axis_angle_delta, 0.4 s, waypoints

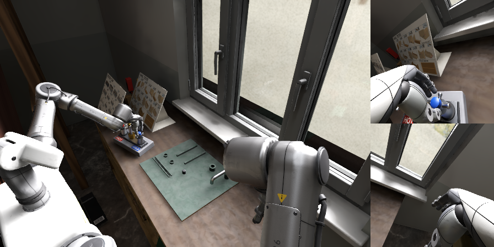R 455 -481 1224, 0 1 -100, 88 -48 0, 104, tips 9 -10 133, 25 112 135, 7 113 135, -11 113 131. L 605 406 914, 1 -1 -100, -76 -65 0, 33, tips 15 -26 134, 25 -76 135, 7 -76 136, -11 -43 71. Base. Camera 101 -566 1690, 55 61 -57, 71 -70 -5

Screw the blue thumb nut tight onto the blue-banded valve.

right position: 0.0 0.0 0.0; rotation: 1.00 -0.04 0.08 0.1
left position: 0.0 -0.1 0.0; rotation: 0.00 0.01 1.00 48.4; gripper: 3.3; thumb: 0.0 0.0 0.0; index: 0.1 0.1 0.0; middle: 0.0 0.1 0.0; ring: 0.0 0.0 0.0
base: 0.0 0.0 0.0
